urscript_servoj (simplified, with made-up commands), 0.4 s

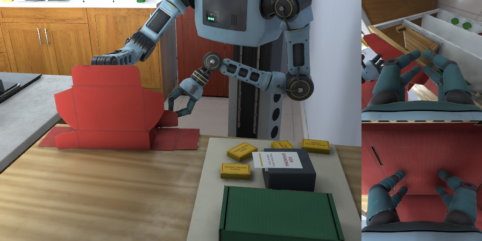R joints 44 11 -40 68 36 -87 -97, 579 -99 21, 16 12 -98, -63 78 0, 64, tips 19 -40 131, 19 40 131, -19 40 131, -19 -40 131. L joints -9 13 -55 125 -21 -72 10, 343 -35 33, 61 -29 -74, -49 60 -63, 3, tips 19 10 131, 19 -10 131, -19 -9 131, -19 9 131. Torso joints 756. Base. Camera 1214 876 616, -63 -64 -44, -70 72 -3
right: servoj([0.7766, 0.1923, -0.7014, 1.1800, 0.6216, -1.5170, -1.7011])
right: rq_move(109)
right: set_thumb([0.019, -0.040, 0.131])
right: set_index([0.019, 0.040, 0.131])
right: set_middle([-0.019, 0.040, 0.131])
right: set_ring([-0.019, -0.040, 0.131])
left: servoj([-0.1627, 0.2204, -0.9542, 2.1817, -0.3661, -1.2622, 0.1753])
left: rq_move(248)
left: set_thumb([0.019, 0.010, 0.131])
left: set_index([0.019, -0.010, 0.131])
left: set_middle([-0.019, -0.009, 0.131])
left: set_ring([-0.019, 0.009, 0.131])
set_torso([0.756])
set_base([0.000, 0.000, 0.0000])

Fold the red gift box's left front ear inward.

right: servoj([0.7614, 0.1947, -0.7041, 1.1701, 0.6187, -1.4884, -1.7093])
right: rq_move(89)
right: set_thumb([0.019, -0.042, 0.131])
right: set_index([0.019, 0.047, 0.131])
left: servoj([-0.1518, 0.2281, -0.9351, 2.1822, -0.3379, -1.2577, 0.1644])
left: rq_move(247)
left: set_middle([-0.019, -0.010, 0.131])
left: set_ring([-0.019, 0.010, 0.131])
set_torso([0.755])
set_base([0.000, 0.000, -0.0001])
